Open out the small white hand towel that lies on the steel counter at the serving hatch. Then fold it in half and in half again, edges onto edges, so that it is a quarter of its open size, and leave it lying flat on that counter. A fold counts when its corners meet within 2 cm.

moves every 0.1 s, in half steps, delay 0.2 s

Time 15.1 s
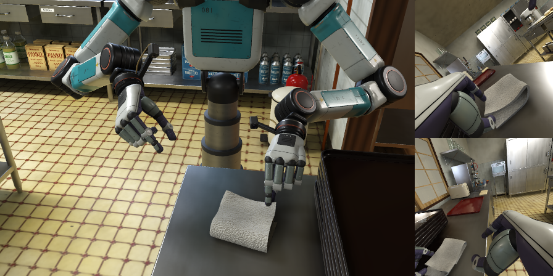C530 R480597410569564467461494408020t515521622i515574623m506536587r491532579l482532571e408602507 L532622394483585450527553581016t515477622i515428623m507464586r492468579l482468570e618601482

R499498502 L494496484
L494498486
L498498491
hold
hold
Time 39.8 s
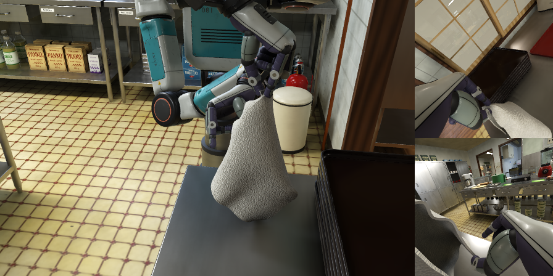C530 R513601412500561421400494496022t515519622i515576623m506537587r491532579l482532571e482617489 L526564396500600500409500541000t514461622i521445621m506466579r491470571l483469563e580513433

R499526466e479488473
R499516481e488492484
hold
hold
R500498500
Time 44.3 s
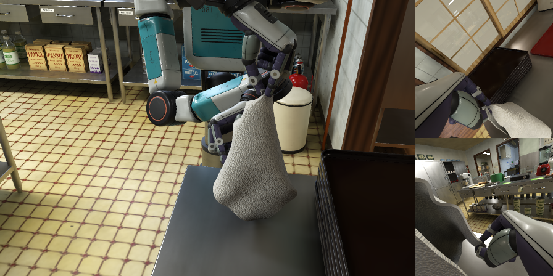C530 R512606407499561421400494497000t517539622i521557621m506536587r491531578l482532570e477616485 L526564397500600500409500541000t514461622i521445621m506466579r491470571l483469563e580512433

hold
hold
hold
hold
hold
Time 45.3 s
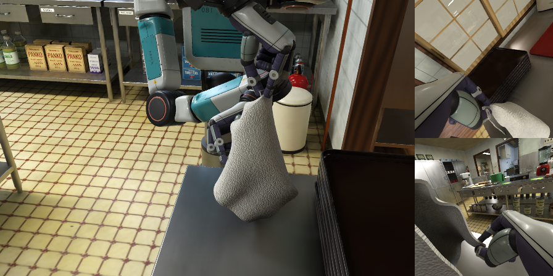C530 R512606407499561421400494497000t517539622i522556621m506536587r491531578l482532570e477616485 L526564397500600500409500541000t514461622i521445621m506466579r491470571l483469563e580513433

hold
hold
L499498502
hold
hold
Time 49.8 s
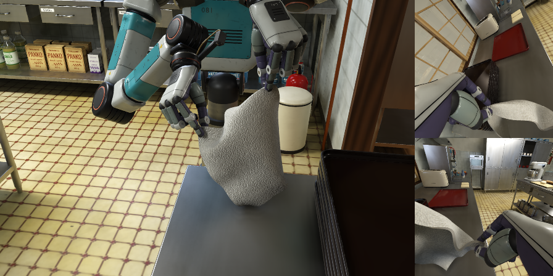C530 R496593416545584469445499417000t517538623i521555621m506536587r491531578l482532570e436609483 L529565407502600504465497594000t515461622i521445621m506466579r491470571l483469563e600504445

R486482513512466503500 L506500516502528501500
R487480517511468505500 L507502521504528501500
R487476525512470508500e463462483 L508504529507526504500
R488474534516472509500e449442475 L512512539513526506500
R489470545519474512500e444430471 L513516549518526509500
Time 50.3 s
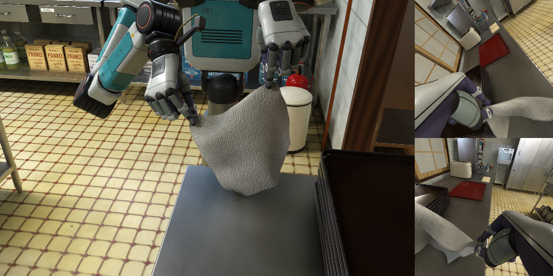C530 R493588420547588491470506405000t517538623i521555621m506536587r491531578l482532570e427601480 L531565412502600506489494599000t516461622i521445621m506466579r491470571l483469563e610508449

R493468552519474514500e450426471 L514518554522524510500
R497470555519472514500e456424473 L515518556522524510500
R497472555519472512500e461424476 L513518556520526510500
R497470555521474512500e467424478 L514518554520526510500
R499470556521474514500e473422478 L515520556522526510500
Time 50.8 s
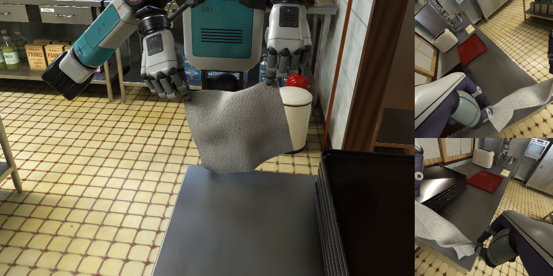C530 R490580436534592519496522403000t517538623i521555621m506536587r491531578l482532570e413581473 L535571428497597526517475595000t516462622i521445621m506466579r491470571l483469563e623516455

R500474552517474513500e480428482 L516518552520522510500
R499484531510484507500e488458490 L510510532510514507500
R499494510
hold
R499498502
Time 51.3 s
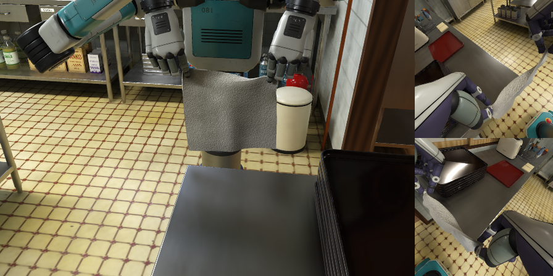C530 R489574446521591535510534406000t517538623i521555621m506536587r491531578l482532570e408567469 L538574439495592538535466587000t516462622i521445621m506466579r491470571l483469563e630522461

R502498501502500501500
hold
L501500498
L502500499
hold
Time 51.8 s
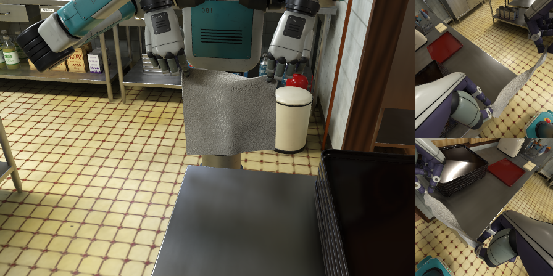C530 R489574447521591536510535407000t517538623i521555621m506536587r491531578l482532570e409567469 L538574438496592538534465587000t516462622i521445621m506466579r491470571l483469563e630522461

R500500500
hold
hold
L500500500
hold
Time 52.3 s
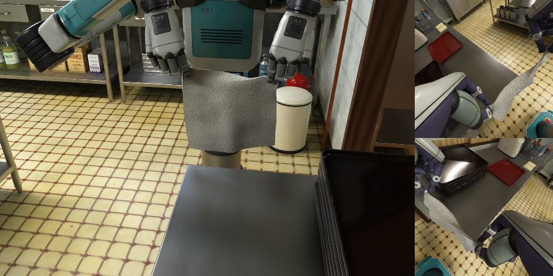C530 R489574446521591536510535407000t517538623i522555621m506536587r491531578l482532570e409567469 L538574438496592538534465587000t516462622i521445621m506466579r491470571l483469563e630523461

hold
hold
hold
hold
hold
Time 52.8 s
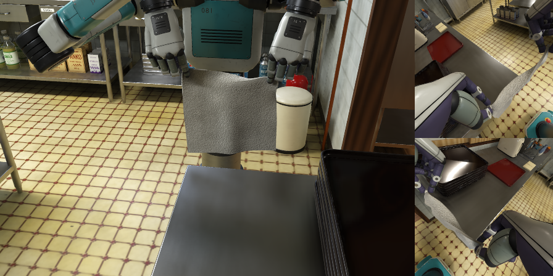C530 R490574447521591536510535407000t517538623i522555621m506536587r491531578l482532570e409567469 L538575438496592538534465587000t516462622i521445621m506466579r491470571l483469563e630523461

hold
hold
hold
hold
hold
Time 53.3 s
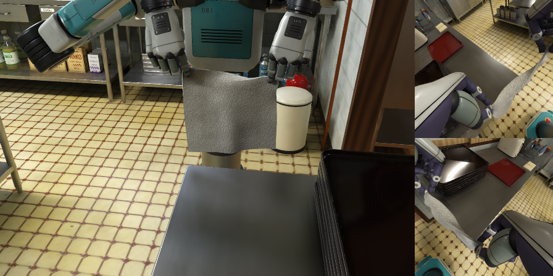C530 R489574447521591536510535407000t517538623i522555621m506536587r491531578l482532570e409567469 L538575438496592538534465587000t516462622i521445621m506466579r491470571l483469563e630523461

hold
hold
hold
hold
hold
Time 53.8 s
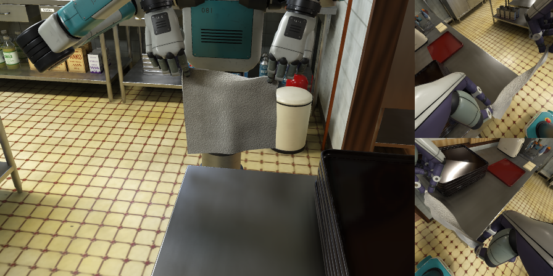C530 R489574446521591536510535407000t517538623i522555621m506536587r491531578l482532570e409567469 L538575438496592538534465587000t516462622i521445621m506466579r491470571l483469563e630523461

hold
hold
hold
hold
R499498502
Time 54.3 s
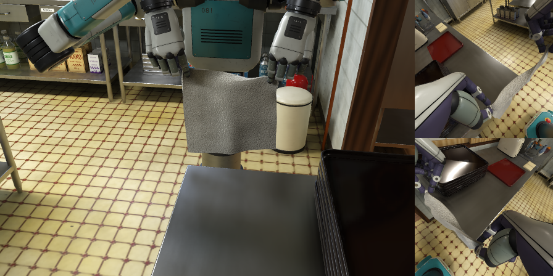C530 R489574446521591536510535407000t517538623i522555621m506536587r491531578l482532570e409567469 L538575438496592538535465587000t516462622i521445621m506466579r491470571l483469563e630523461

hold
hold
hold
hold
hold
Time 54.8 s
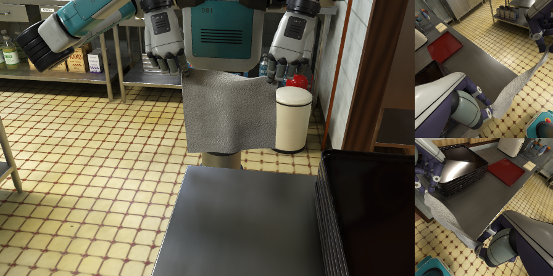C530 R489574447521591536510535407000t517538623i522555621m506536587r491531578l482532570e409567469 L538575438496592538534465587000t516462622i521445621m506466579r491470571l483469563e630523461

hold
L499498502
hold
hold
hold
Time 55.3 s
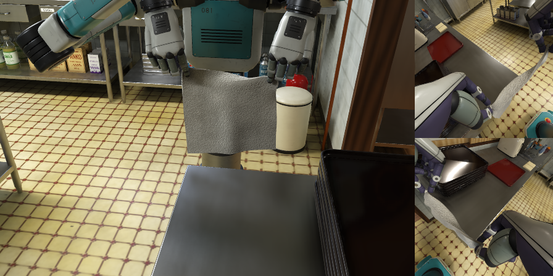C530 R489574446521591536510535407000t517538623i522555621m506536587r491531578l482532570e409567469 L538574438496592538534465587000t516462622i521445621m506466579r491470571l483469563e630523461

hold
hold
hold
hold
hold
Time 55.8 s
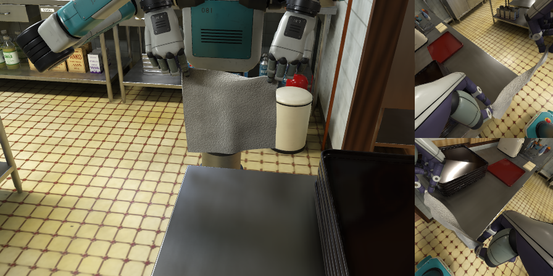C530 R489574446521591536510535407000t517538623i522555621m506536587r491531578l482532570e409567469 L538574438496592538534465587000t516462622i521445621m506466579r491470571l483469563e630522461

hold
R501498502
hold
R498500499
hold
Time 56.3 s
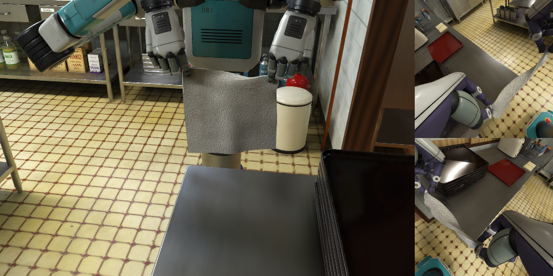C530 R490574447521591536510535407000t517538623i522555621m506536587r491531578l482532570e409567469 L538574438496592538534465587000t516462622i521445621m506466579r491470571l483469563e630522461

hold
hold
R500500500
L501500502
hold
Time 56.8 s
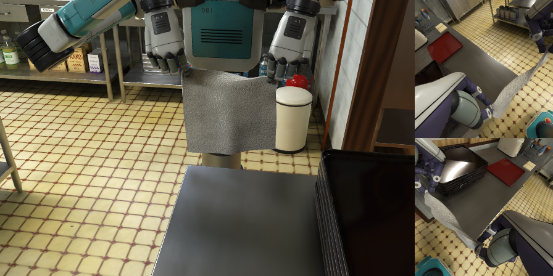C530 R489574446521591536510535407000t517538623i522555621m506536587r491531578l482532570e409567469 L538574438496592538535465587000t516462622i521445621m506466579r491470571l483469563e630522461

hold
hold
hold
hold
hold
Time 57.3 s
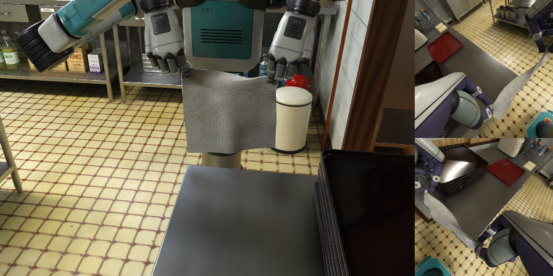C530 R489574446521591536510535407000t517538623i522555621m506536587r491531578l482532570e409567469 L538575438496592538535465587000t516462622i521445621m506466579r491470571l483469563e630523461

hold
hold
hold
hold
hold
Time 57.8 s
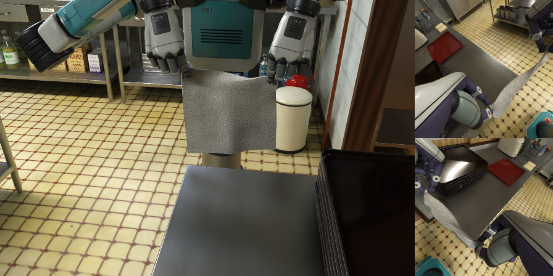C530 R489574446521591536510535407000t517538623i522555621m506536587r491531578l482532570e409567469 L538575438496592538535465587000t516462622i521445621m506466579r491470571l483469563e630523461

R501498502
hold
hold
hold
hold
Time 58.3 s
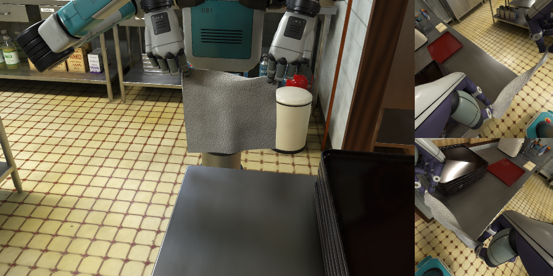C530 R489574447521591536510535407000t517538623i522555621m506536587r491531578l482532570e409567469 L538575438496592538534465587000t516462622i521445621m506466579r491470571l483469563e630523461

hold
hold
hold
R494526500e475496522 L496526499504490507500
R488554499e459490540 L494554498508478517500
R487560494e459494540 L493560494509474521500
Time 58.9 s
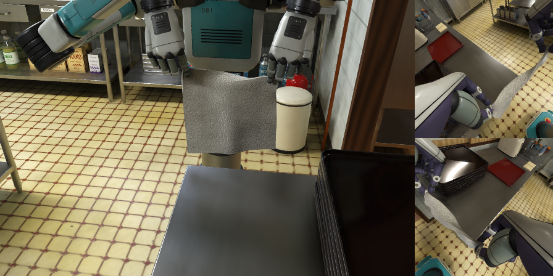C530 R489575446522591536510535407000t517538623i522555621m506536587r491531578l482532570e407566471 L538575438494592538534466588000t516462622i521445621m506466579r491470571l483469563e630524461

R487554486498500499500 L494554486507476521500
R487546465492500500500 L491548466499484516500
R484538446487500501500 L489540445489494509500
R486532432485500502500 L486532432484498506500
R488526426482500503500 L488526426482498503500e480504474
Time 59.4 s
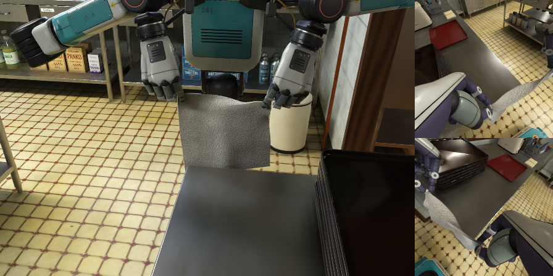C530 R486590440521592533510531406000t517538623i522555621m506536587r491531578l482532570e401569478 L535590432472588539523467591000t515461622i521445621m506466579r491470571l483469563e632533462

R488524424482500503500e511520497 L488524424482500503500e479502473
R488524426482500503500 L488524424482500503500
R489530430487500502500 L489528428487500501500
R491532435491500502500 L490532435491500502500
R491538437494502500500 L489538437
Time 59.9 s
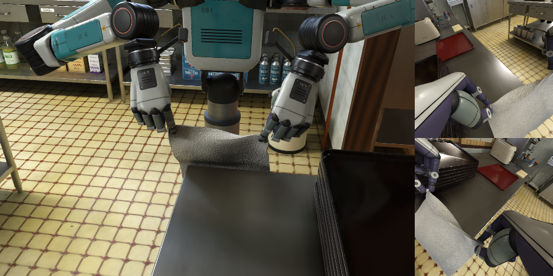C530 R482599418518597518510517402000t517538623i522555621m506536587r491531578l482532570e404573477 L531599409469592525523482596000t516461622i521445621m506466579r491470571l483469563e626535454

R488542440 L489542438496500501500
R489542443 L489540443e467512470
R489540443498500499500 L491540443e463510469
R491542443496500499500 L491542443498498499500
R491544443 L491544443
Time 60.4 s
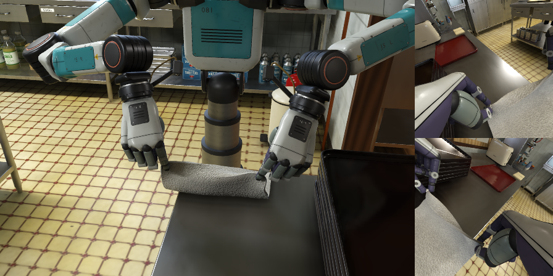C530 R479609402518597516509514401000t517538623i522555621m506536587r491531578l482532570e409577474 L528609394468592522524485596000t516461622i521445621m506466579r491470571l483469563e617539445

R493542444498500501500 L493542444496500501500
R491542443498500501500 L494540442
R492540441 L492542441
R490538447 L490540447e459520478
R494524469496500501500 L494524469
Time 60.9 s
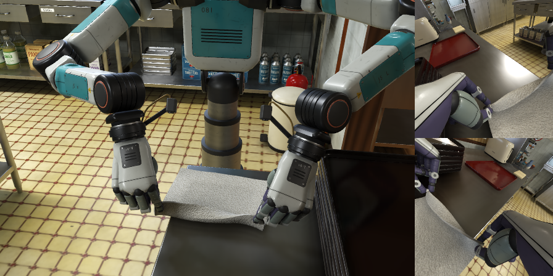C530 R476622386518597514509513401000t517538623i522555621m506536587r491531578l482532570e417581469 L526622377468592521524486596000t516461622i521445621m506466579r491470571l483469563e606546438

hold
L500496500
hold
R500500500 L500500500498500499500
hold
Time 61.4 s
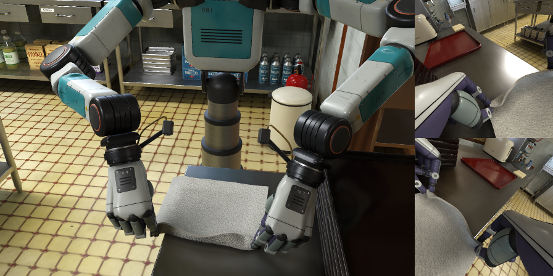C530 R476626380518598513509511401000t517538623i522555621m506536587r491531578l482532570e420581467 L525626371468593521523487596000t516461622i521444621m506466579r491470571l483469563e603548436

hold
hold
hold
L499496504
L501498504
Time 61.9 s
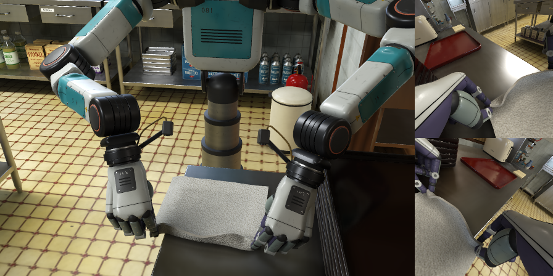C530 R475626380518598513509511401000t517538623i522555621m506536587r491531578l482532570e419581468 L524626371468593520524487596000t516461622i521444621m506466579r491470571l483469563e603548436

hold
hold
hold
R508472517487500501500 L508472517486502498500
R513448535474500503500 L515448535472504496500
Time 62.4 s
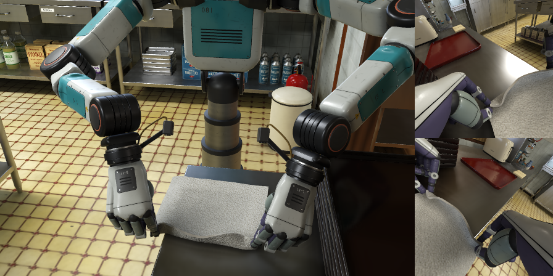C530 R476626380518598513509511401000t517538623i522555621m506536587r491531578l482532570e420581467 L524626372468593520523487596000t516461622i521444621m506466579r491470571l483469563e603547436

R515446550469502506500 L517444549468506497500
R515460556469502506500e461506541 L514460552467506499500
R515480563472500504500 L515480556468504501500
R515492573474498505500 L515492565472502502500
R515500577474500505500 L514500568474500505500
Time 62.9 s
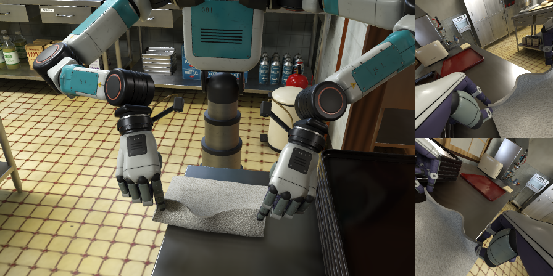C530 R479615392513598486509484402000t517538622i522555621m506536587r491531578l482532570e409584478 L529615383470595493527515595000t516461622i521444621m506466579r491470571l483469563e619548447

R515504577474500503500 L512504568474500505500
R515504577474500503500 L512504568474500505500e535530545
R513502570476500504500 L511502563474500503500
R508502544485500502500 L507502540483500501500
hold
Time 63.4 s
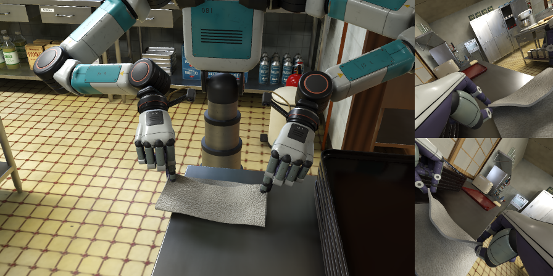C530 R483615410510593464510463408000t516539622i522555621m506536587r491531578l482532570e405592494 L532615400467590472526537589000t516461622i521444621m506466579r491470571l483469563e630557460

hold
hold
R500500500 L500500500
R498500499 L498500499
R496500499
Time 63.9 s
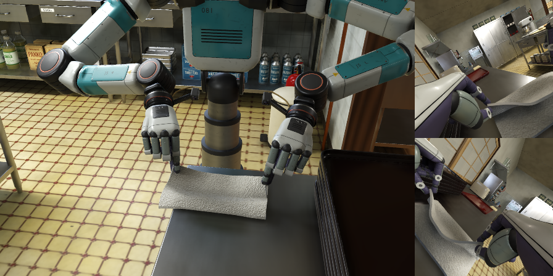C530 R484615414510591460510459409000t516539622i522555621m506536587r491531578l482532570e405593496 L533616403466588468525542587000t516461622i521444621m506466579r491470571l483469563e631558462

R495500496
L500498500
hold
L502498501
hold
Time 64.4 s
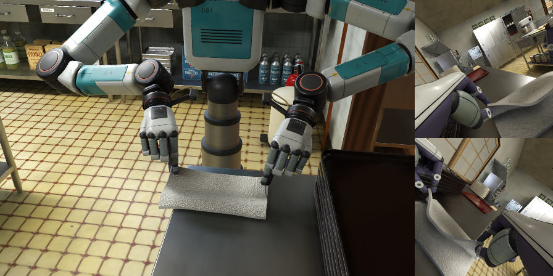C530 R483616413510591460510459409000t516539622i522555621m506536587r491531578l482532570e404593496 L533615403466588468526542587000t516461622i521444621m506466579r491470571l483469563e631558461

R502502507496500501500 L502504509496500501500
R504514528482500503500e498514530 L506516531484500504500
R508526546474500505500 L511526549474500505500
R509526550472500504500 L510526553472500504500
R507528541476500504500 L506526545476500504500
R506528531482498503500 L503526532482500503500
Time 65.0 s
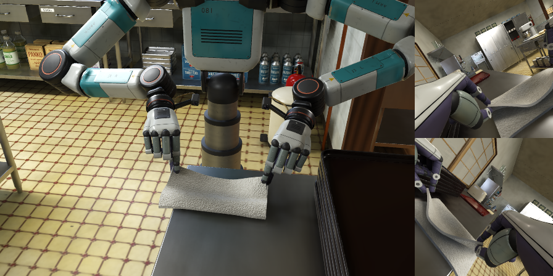C530 R484620421507583445511445417000t516539622i522555621m506536587r491531578l482532570e404598506 L534620411464581454524556579000t516461622i521444621m506466579r491470571l483469563e633565467

R505522520489500503500 L503522520489500503500
R502512509 L502512509
R499504502498500499500 L499504502
R500500500
hold
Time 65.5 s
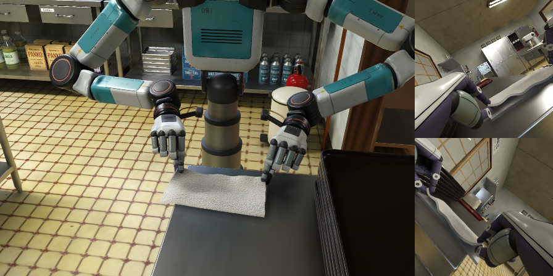C530 R485625425506578438513437423000t516539622i522555621m506536587r491531578l482532570e406601513 L535624415462576447523563574000t516461622i521444621m506466579r491470571l483469563e633570469

hold
hold
R500498500 L501500498
R502498501
R502498501 L501500498
hold
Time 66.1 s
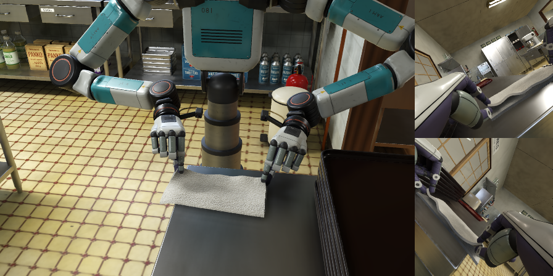C530 R485624425506578438513437423000t516539622i522555621m506536587r491531578l482532570e406601513 L535624415463576447523563574000t516461622i521444621m506466579r491470571l483469563e633570469

hold
R498496499t499500500i499498499l500500501 L500496500t499501500i499503499m500498508r500499507l500498507
R499496498t498497500i493505501 L501496498t499504500i494495500r500500505
R499496498t498492500i492509501 L501496498498500499500t499509500i492491501r500499504
R500494500t499489499i492513501 L502494499t499512499i492487501r500499501
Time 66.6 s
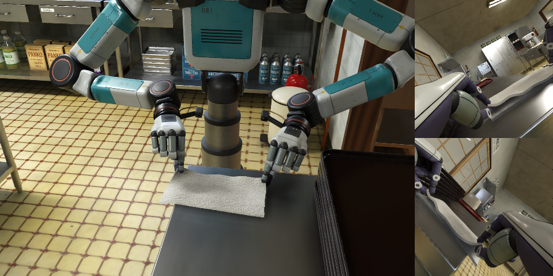C530 R485624425506578438513437423000t515537622i518558622m506536587r491531578l481532570e406601512 L535624414463576447523563574000t515463622i518442621m506465585r491469577l482468569e633569469

R500494500t500490500i498509501 L502494499t500510500i498490501m500499501
R499496498t500494500 L501496496t500505500i499495500l500500501
R499498496t501498500i500501500 Li500499500
L500498500
hold
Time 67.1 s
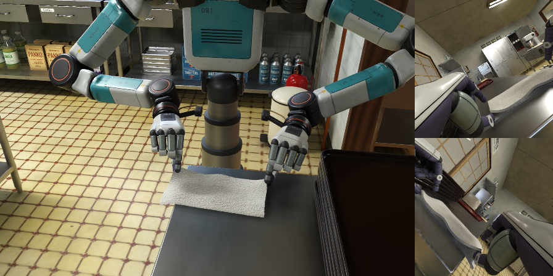C530 R485623424506578438513437423011t515526622i515569623m506536587r491531578l481532570e405601512 L535623414463576446523564573011t515474622i515431623m506463587r491468578l482468570e633569469

hold
hold
hold
R499498504 L499500504
hold
R499500502
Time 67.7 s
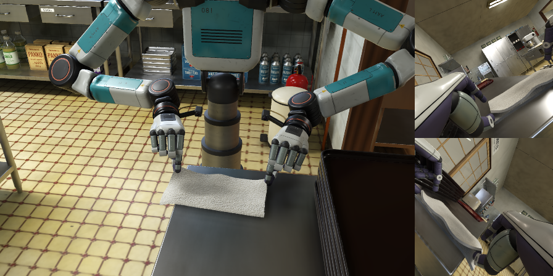C530 R485623424506578438513437423011t515527622i515569623m506536587r491531578l481532570e405601512 L535623414463576446523564573011t515474622i515431623m506463587r491468578l482468570e633569469

hold
hold
hold
R486488521t500496500i500504500 L518486516
R471480535500498500500t500493500i500507500 L538472527501502498500
R471484527497486497500t500490500i500510500 L539464524504508495500
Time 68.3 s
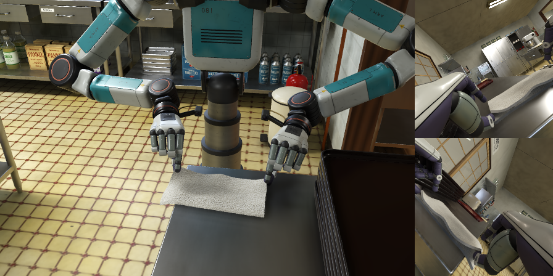C530 R485623425506578438513437423011t515527622i515569623m506536587r491531578l481532570e404600514 L535623414463576446523564573011t515474622i515431623m506463587r491468578l482468570e634568471

R478496510495474495500t500490500i500510500e452442522 L533462509507514491500
R482504497495470495500e458442517 L528462498508516488500
R484504491493468494500t500496500 L523460492508518486500
R484502491494466492500 L523458494510518486500
R484504489494466492500 L524460495510518486500
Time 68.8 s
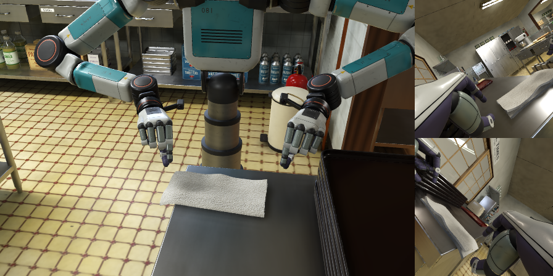C530 R479620429521575437525434429030t515514622i515581623m506536587r491531578l481532570e393586520 L545613418464581454536558573011t515474622i515431623m506463587r491468578l482468570e643554483

R488504490493468494500 L523462494508516488500
R494502492493468494500 L520466495507514490500
R503500488495470495500 L518470497507514491500
R501504490499478498500e583610559 L515474498504512493500
R485510496501486498500e592600557 L513480498504508493500
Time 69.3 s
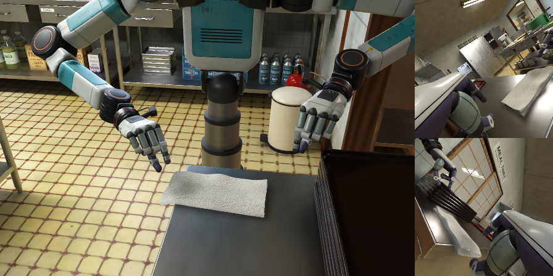C530 R477621426546569444542428445031t515513622i515581623m506536587r491531578l481532570e396592529 L552603417468589467555546570011t515474622i515431623m506463587r491468578l482468570e647546491

R477512500499488498500e562560530 L513482498504508493500
R485504496495484496500e535532500 L513478498504510493500
R490502491495478496500e524524480 L516474496507510491500
R493500490495474495500e520518468 L518470497507512490500
R490502491495470495500e516514457 L518466497508516488500
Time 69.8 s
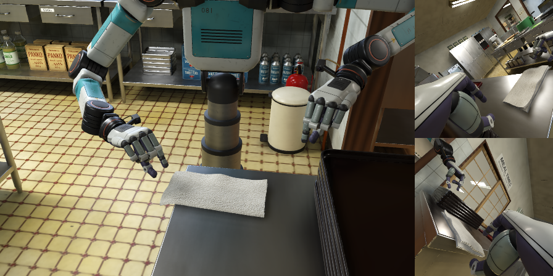C530 R474624425555567450547426452031t515513622i515582623m506536587r491531578l481532570e412609535 L555597416471592473563540567011t515474622i515431623m506463587r491468578l482468570e647544494

R487506486495468495500 L520464495508518488500
R488508484493466494500 L523462494510518488500
R489506487493464494500 L524458496510518486500
R487506486495466495500 L521458498508520486500
R487506486495466495500 L520462495508520486500
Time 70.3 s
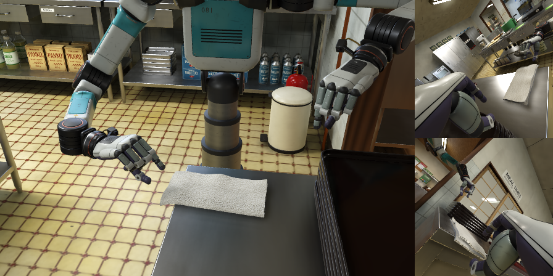C530 R471625422573560468555420474031t515513622i515582623m506536587r491531578l481532570e416611520 L562586415480597485578525558011t515474622i515431623m506463587r491468578l482468570e647542494

R492502491497476495500 L516472496507512491500
R499500498499490498500 L506488500503504497500
R499500504
hold
hold
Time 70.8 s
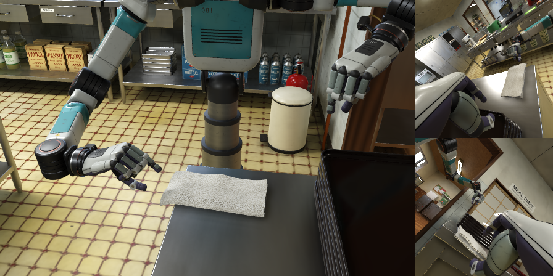C530 R470626420580557480555418486031t515513622i515582623m506536587r491531578l481532571e418610509 L565580414485598491584517551011t515474622i515431623m506463587r491468578l482468570e647542491

hold
R520516502497500489500
R539532503496498478500
R545532502495498480500
R542520499496498486500
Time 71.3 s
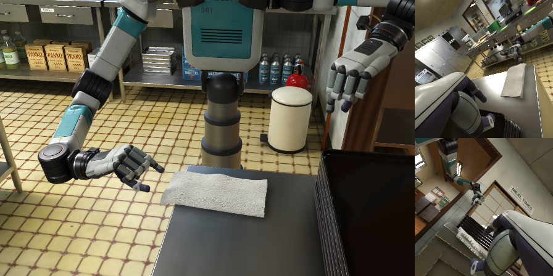C530 R475630420585548480547412488031t515513622i515582623m506536587r491531578l481532571e422613508 L565581414485599491584517551011t515474622i515431623m506463587r491468578l482468570e647542491

R538510496498498493500 L499498502
R536502492
R531498492
R526492495
R513484498
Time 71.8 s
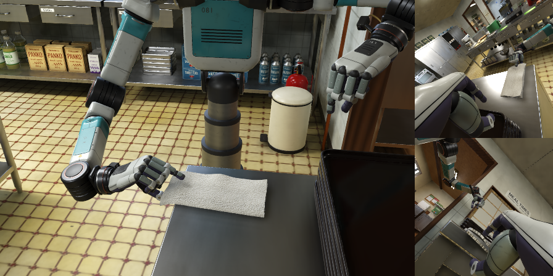C530 R485632419588544480543410490031t515513622i515582623m506536587r491531578l481532571e430616505 L565581414485599491584517551011t515474622i515431623m506463587r491468578l482468570e647542491

R502478501501500504500
R498474501502502513500
R498474501503500518500e475490507
R498484501503500511500
hold
